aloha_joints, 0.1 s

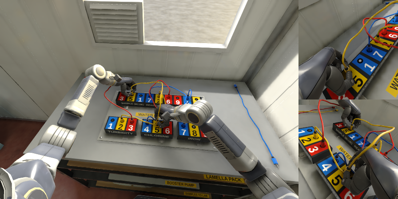R joints 38 41 -73 104 44 -68 27, 460 0 853, -12 32 -94, 88 47 5, 2, tips 20 34 107, 18 57 109, 6 45 63, -10 43 56, -22 42 50. L joints 28 55 -42 56 67 -70 -18, 638 153 852, -13 -34 -93, -88 47 -5, 2, tips 18 -35 106, 18 -58 109, 6 -45 63, -10 -43 56, -22 -42 50. Torso joints 526. Base. Camera 110 8 1387, 68 6 -73, 9 -100 0
[0.491, 0.957, -0.733, 0.983, 1.161, -1.215, -0.314, 0.02, 0.018, -0.035, 0.106, 0.018, -0.058, 0.109, 0.006, -0.045, 0.063, -0.010, -0.043, 0.056, -0.022, -0.042, 0.050, 0.670, 0.708, -1.278, 1.815, 0.763, -1.181, 0.463, 0.02, 0.020, 0.034, 0.107, 0.018, 0.057, 0.109, 0.006, 0.045, 0.063, -0.010, 0.043, 0.056, -0.022, 0.042, 0.050, 0.526, 0.000, 0.000, 0.000]

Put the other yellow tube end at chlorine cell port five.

[0.486, 0.951, -0.735, 0.971, 1.161, -1.209, -0.320, 0.00, 0.022, -0.062, 0.086, 0.026, -0.029, 0.085, 0.006, -0.045, 0.063, -0.010, -0.043, 0.056, -0.022, -0.042, 0.050, 0.669, 0.702, -1.283, 1.808, 0.757, -1.178, 0.463, 0.00, 0.022, 0.062, 0.086, 0.026, 0.029, 0.086, 0.006, 0.045, 0.063, -0.010, 0.043, 0.056, -0.021, 0.042, 0.050, 0.525, 0.000, 0.000, 0.000]
